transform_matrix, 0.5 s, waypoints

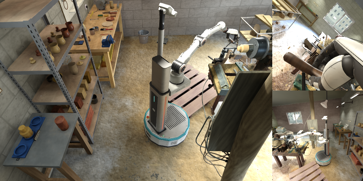R 971 29 271, 25 -24 -94, 84 -44 33, 26, tips 22 39 176, 30 86 178, 6 86 177, -17 82 172, -39 84 155. Base. Camera -969 -939 1387, 34 60 -72, 84 -53 -5
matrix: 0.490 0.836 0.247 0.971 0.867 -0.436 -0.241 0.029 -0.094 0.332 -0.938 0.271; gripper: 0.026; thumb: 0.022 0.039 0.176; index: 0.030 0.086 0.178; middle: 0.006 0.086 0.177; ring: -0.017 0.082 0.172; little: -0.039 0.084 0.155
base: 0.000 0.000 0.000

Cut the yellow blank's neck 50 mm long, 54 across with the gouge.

matrix: 0.492 0.835 0.246 0.971 0.865 -0.438 -0.245 0.025 -0.097 0.333 -0.938 0.272; gripper: 0.011; thumb: 0.021 0.066 0.168; index: 0.029 0.071 0.173; middle: 0.007 0.077 0.174; ring: -0.017 0.079 0.171
